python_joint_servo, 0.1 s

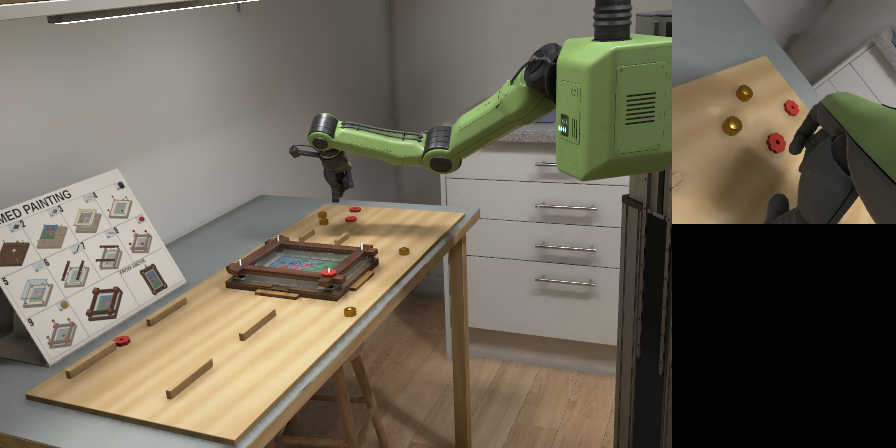R joints 35 44 65 -110 79, 452 -596 92, -10 9 -99, -36 -93 -5, 27, tips 16 18 107, 16 76 107, 6 43 74, -10 40 66. Torso joints 678. Base. Camera 817 1322 648, -17 -94 -30, -98 20 -7
arm.servo_j([0.613, 0.773, 1.128, -1.920, 1.378])
arm.gripper.move(0.027)
arm.move_thumb(0.016, 0.018, 0.107)
arm.move_index(0.016, 0.076, 0.107)
arm.move_middle(0.006, 0.043, 0.074)
arm.move_ring(-0.010, 0.040, 0.066)
torso.move(0.678)
base.move(0.000, 0.000, 0.000)

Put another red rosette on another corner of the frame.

arm.servo_j([0.628, 0.809, 1.017, -1.868, 1.503])
arm.move_thumb(0.016, 0.017, 0.107)
arm.move_ring(-0.010, 0.041, 0.066)
